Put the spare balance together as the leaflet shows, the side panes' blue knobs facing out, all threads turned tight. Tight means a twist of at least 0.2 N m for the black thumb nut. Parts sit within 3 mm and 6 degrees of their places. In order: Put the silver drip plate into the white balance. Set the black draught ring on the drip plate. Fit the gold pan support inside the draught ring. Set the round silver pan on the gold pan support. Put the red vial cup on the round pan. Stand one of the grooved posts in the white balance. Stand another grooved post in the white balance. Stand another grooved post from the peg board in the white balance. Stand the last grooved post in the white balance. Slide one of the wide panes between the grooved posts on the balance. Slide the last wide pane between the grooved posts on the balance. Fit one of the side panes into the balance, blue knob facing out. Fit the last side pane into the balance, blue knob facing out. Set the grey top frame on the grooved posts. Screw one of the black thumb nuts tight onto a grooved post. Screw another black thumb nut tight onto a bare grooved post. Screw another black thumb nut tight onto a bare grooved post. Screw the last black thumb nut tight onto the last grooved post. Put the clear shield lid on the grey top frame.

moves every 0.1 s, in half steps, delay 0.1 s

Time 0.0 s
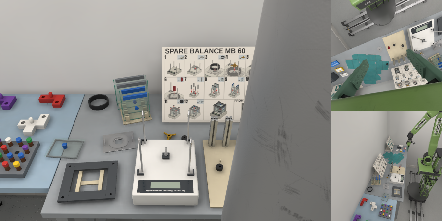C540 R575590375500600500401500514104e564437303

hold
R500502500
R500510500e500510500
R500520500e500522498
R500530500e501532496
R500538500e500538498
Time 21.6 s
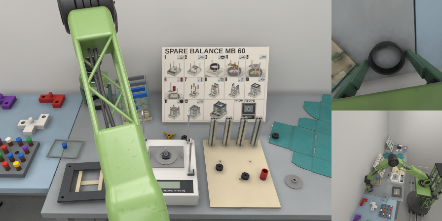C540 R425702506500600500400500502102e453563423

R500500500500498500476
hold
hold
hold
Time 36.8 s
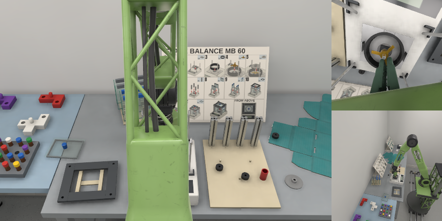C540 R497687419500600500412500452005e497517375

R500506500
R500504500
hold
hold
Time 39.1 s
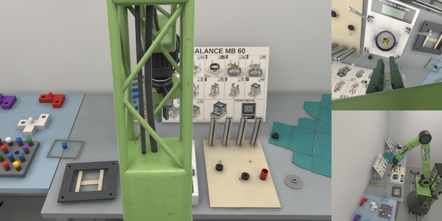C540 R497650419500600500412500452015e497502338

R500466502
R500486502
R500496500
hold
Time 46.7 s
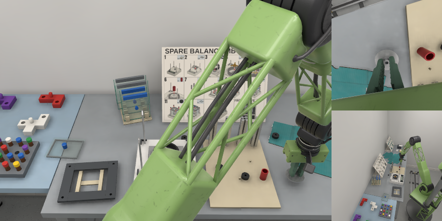C540 R602693398500600501400500501015e546534358

R401462516
R393476517
R390484519
R388484518
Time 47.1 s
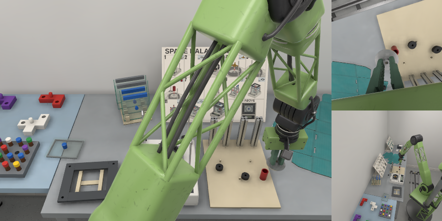C540 R580685402501600500400501501015e530525358

R390482519
R390484519
R388484518
R388484518500502502500
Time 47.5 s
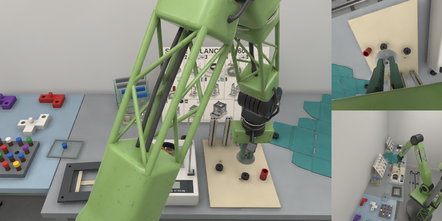C540 R560682405501600500400501501015e519521359

R388484518
R390484519
R390484519
R390484519
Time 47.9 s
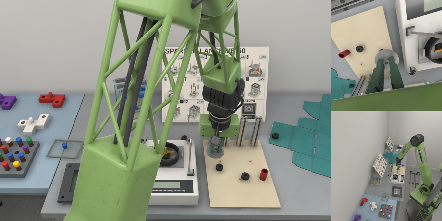C540 R533678409500600500400500502015e500515359

R388484518
R390484519
R398486518
R411494516
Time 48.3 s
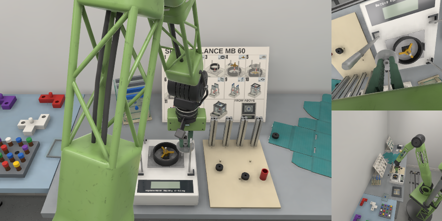C540 R509675412500600500400500502015e486511358

R442510510
R477520505
R498516502
R500506500
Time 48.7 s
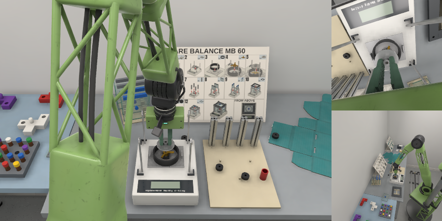C540 R499676414500600500400500502015e482512361

hold
hold
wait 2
R500504500
R500508500
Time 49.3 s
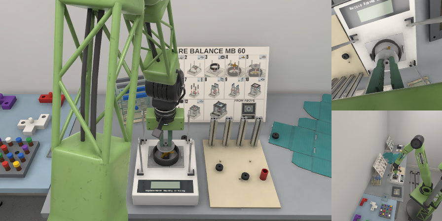C540 R499677414500600500400500502015e483512362

R500510500
R500510500
R500510500
R500512500
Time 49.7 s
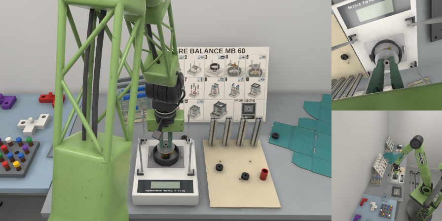C540 R499679414500600500400500502015e483513364

R500512500
R500512500
R500510500
R500510500
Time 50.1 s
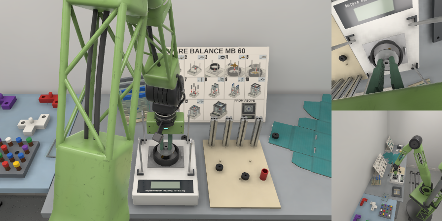C540 R499682414500600500400500502015e484514366

R500510500
R500510500
R500508500
R500506500
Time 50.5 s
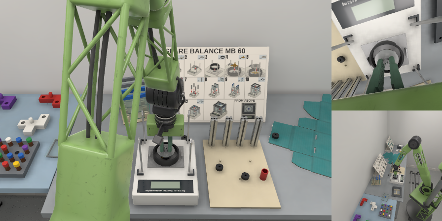C540 R499684414500600500400500502015e485516368

hold
hold
R500500500500500500510
hold
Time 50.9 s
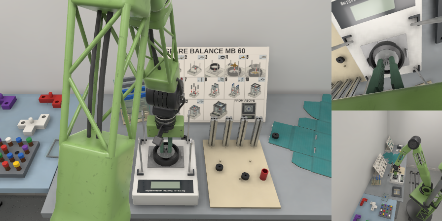C540 R499685414500600500400500502015e485516368

hold
hold
hold
hold
R500488500
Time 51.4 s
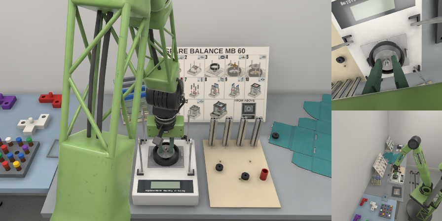C540 R499685414500600500400500502025e485516368

R502472500
R508446499
R521430495
R554444489
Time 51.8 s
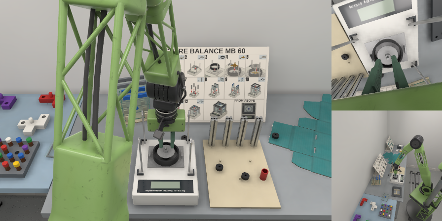C540 R501677414500600500400500502025e484513363

R587474486
R605504485
R606516481500500500509
R608524481
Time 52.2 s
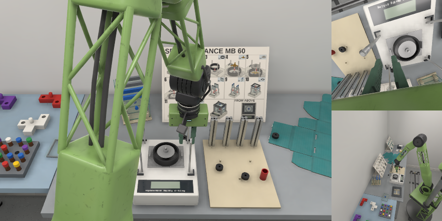C540 R521673410499600500400499502026e493512355

R608526481
R608526481
R608526481498498498500
R608526481
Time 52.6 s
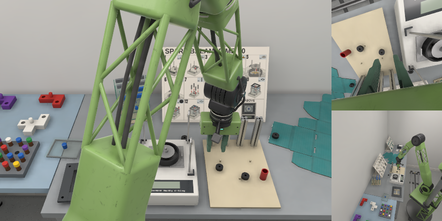C540 R545678407499600500400499502034e509517358

R606524481
R608524481
R606524481
R597524484
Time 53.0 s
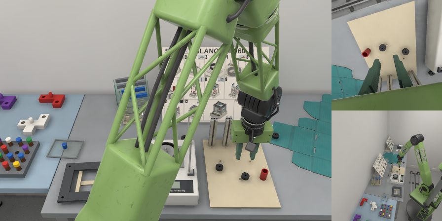C540 R567683403499600500400499501034e524523358

R585524486
R556526492
R525524495
R506514499
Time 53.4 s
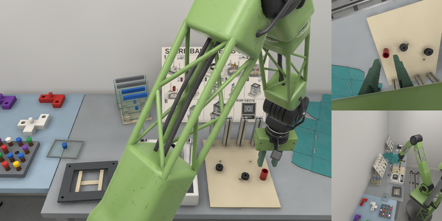C540 R580688401499600500400499501034e533527359

hold
hold
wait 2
R500506500
R498514502
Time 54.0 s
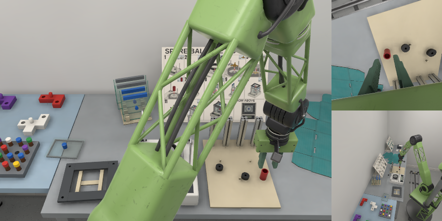C540 R580689401500600500400500501034e534528360

R498528502
R498538502
R500542500
R500540500
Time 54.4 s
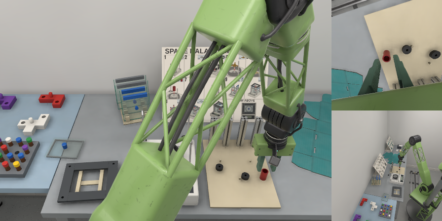C540 R580694401500600500400500501034e537531362

R500532500
R500520500
R500508500
hold
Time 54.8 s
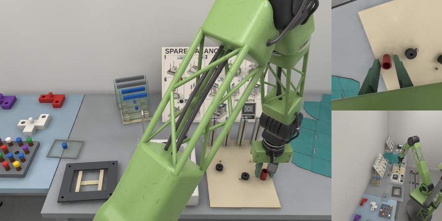C540 R580701401500600500400500501034e541535366

hold
R500500500502500500478
hold
hold
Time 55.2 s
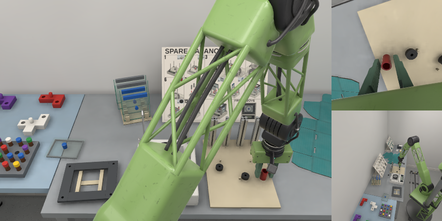C540 R580701401500600500400500501031e541535366

hold
hold
hold
hold
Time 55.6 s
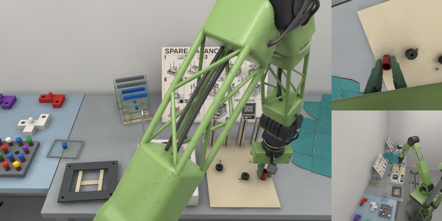C540 R580701401500600501400500501021e541535366

hold
R500486500
R498470500
R484446502
R465432507
R434438511
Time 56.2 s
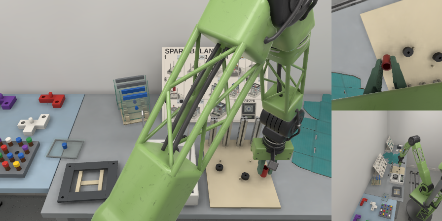C540 R579695401500600501400500501021e537531363

R409456515
R394468519
R392468519
R392468519
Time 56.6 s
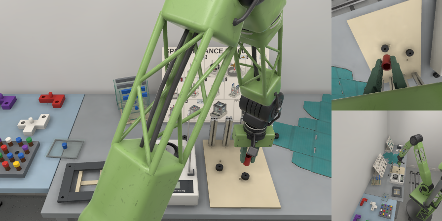C540 R561685404500600501400500501021e521522360

R392468519
R394468519500502502500
R394468519
R392468519
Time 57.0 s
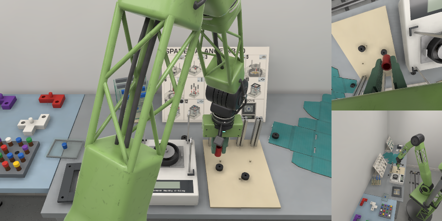C540 R535677408500600500400500502021e501514357

R392468519
R394468519
R396472518
R407492515
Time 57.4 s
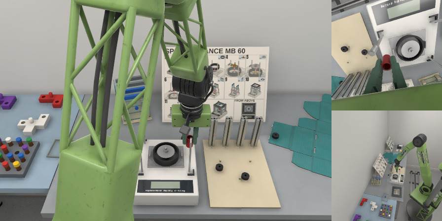C540 R512670412500600500400500502021e486510354

R425516514
R458530510
R483528504
R498518500
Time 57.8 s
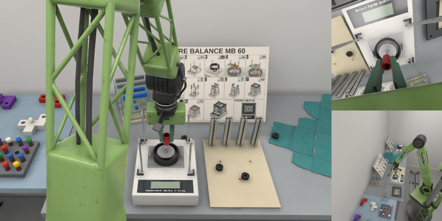C540 R500672414500600500400500502021e481510357

hold
hold
hold
hold
R500502502
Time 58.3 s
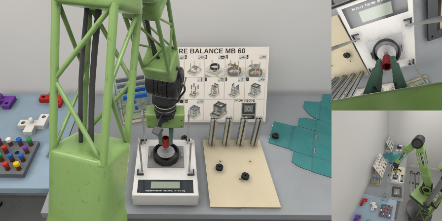C540 R499675414499600500400499502021e482511359

R500506502500500498500
R500510500
R500512498
R502512500
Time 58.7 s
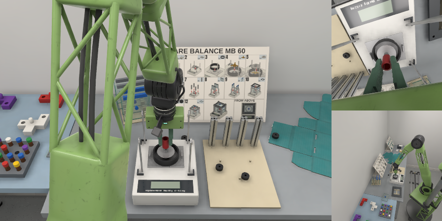C540 R499676414500600501400500502021e482512360

R500510500
R500510500
R500510500
hold
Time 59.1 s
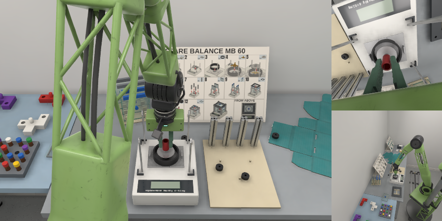C540 R499679414500600501400500502021e483513362

R500502500
hold
hold
R500500500500500500510
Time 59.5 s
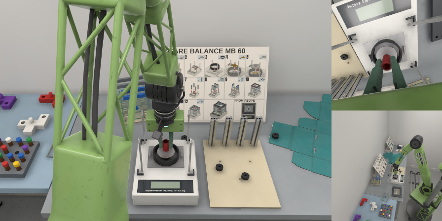C540 R499679414500600500400500502021e483513363

hold
hold
hold
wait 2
R500488500
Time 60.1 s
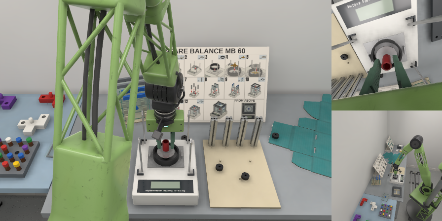C540 R499679414500600500400500502031e483513363

R500470500
R500442500
R504420503
R515406508
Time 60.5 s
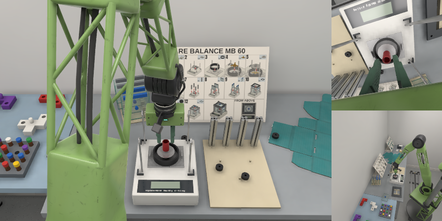C540 R499671414500600500400500502031e481510357

R532404519
R554418532
R573438543500500500503
R588462551
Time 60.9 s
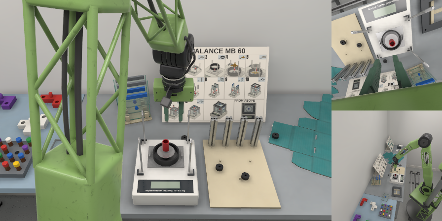C540 R510650421500600501400500502033e481505344

R593478554
R595488556
R595496558
R589520553
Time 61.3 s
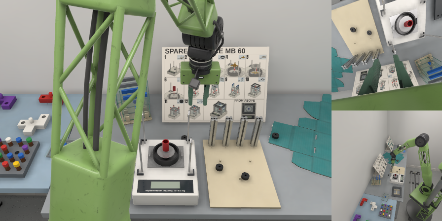C540 R530647433500600500400500502034e490510352

R578548545
R552570532
R528578516
R511564508
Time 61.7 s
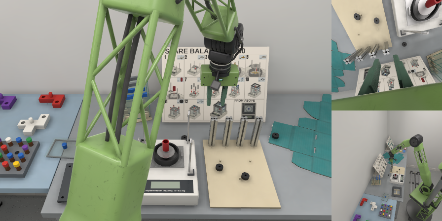C540 R541658439500600500400500502034e499516363

R502542502500500500500
R498518500
hold
hold
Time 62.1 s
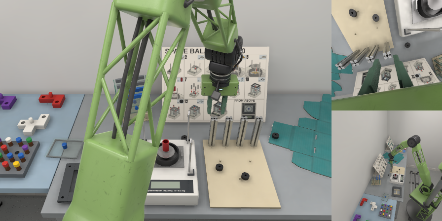C540 R542665440500600500400500502034e503520369

R500500500
hold
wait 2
R500508500
R498518500
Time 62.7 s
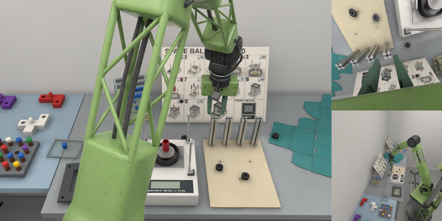C540 R542665440500600500400500502034e503520369

R498534500
R498546500
R498554500
R500552500
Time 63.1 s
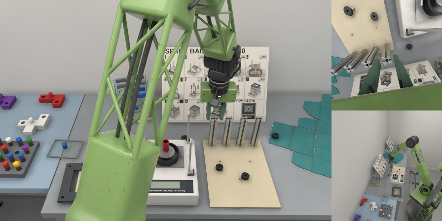C540 R542673440500600500400500502034e505522372

R500538500
R500524498
R500512500
R500504500
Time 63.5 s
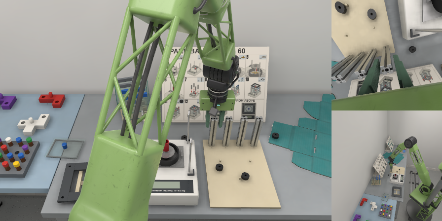C540 R542681440500600500400500502034e508526378

hold
R500498500500500500478
R500500500
hold
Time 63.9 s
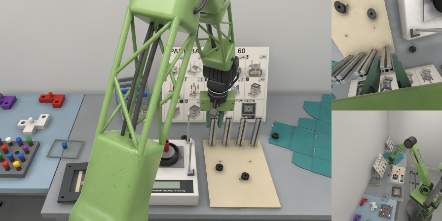C540 R542681440500600500400500502024e508526378

hold
hold
hold
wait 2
R500490500
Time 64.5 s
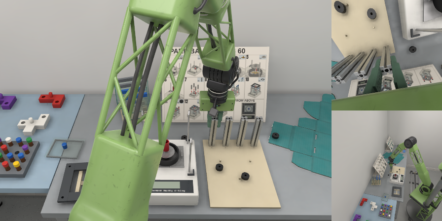C540 R542681440500600500400500502022e507526378

R500478500
R500458500
R500444500
R500434500
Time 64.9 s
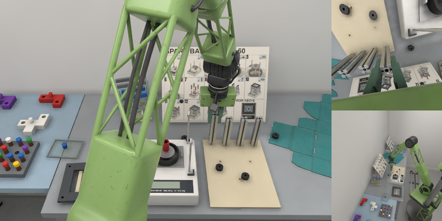C540 R542675440500600500400500502022e506524375

R500436500
R500452500
R500470500
R500486500
